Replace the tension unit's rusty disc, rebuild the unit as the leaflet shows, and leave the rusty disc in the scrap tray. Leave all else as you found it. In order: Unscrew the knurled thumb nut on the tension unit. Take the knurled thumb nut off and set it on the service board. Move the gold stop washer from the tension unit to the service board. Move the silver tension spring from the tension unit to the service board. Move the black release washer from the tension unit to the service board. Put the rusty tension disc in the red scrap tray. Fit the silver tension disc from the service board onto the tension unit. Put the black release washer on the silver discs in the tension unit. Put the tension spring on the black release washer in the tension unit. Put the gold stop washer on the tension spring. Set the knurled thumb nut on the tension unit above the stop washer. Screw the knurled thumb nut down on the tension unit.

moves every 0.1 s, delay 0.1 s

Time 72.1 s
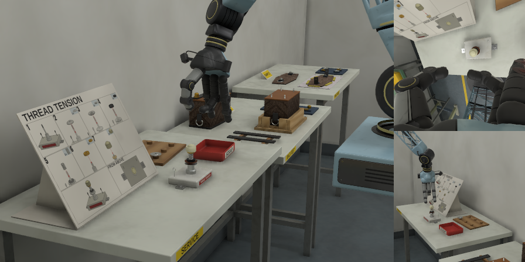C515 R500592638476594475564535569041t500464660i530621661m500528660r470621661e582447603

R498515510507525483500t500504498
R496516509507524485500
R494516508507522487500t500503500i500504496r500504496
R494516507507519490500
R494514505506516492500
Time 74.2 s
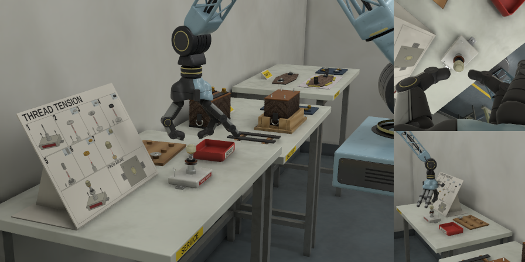C515 R497614641500600500597500526037t500469658i530625656m500529660r470625657e555458593

R500514500
R501511500
R500507501
R500505501
hold
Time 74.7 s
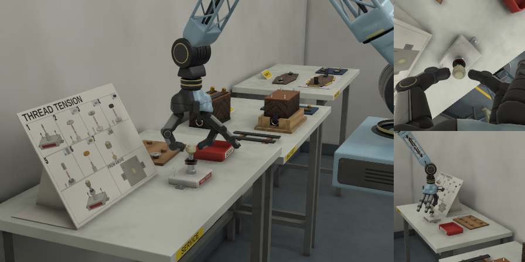C515 R497620641500600500597500526037t500469658i530625656m500529660r470625657e552460594

hold
hold
R501500499t500502500m500499501
R501500499500499500500t500505500m500495501
Rm500495500
Rt500504500m500495500
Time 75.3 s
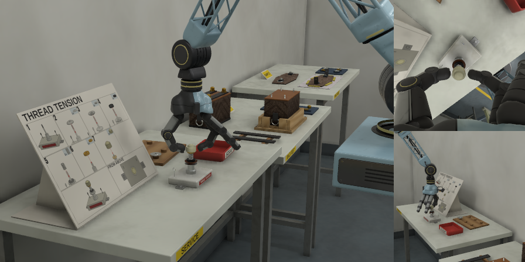C515 R497621641500600500596500527032t500471658i530625656m500526661r470625657e552461594

Rt500503500m500494500
R500500500500499500500t500498500
Rt500499499m500499499
R500501500500498500500t500503498i500497503m500494497r500497503
R500501500500492500500t500508496i500493506m500488493r500493506
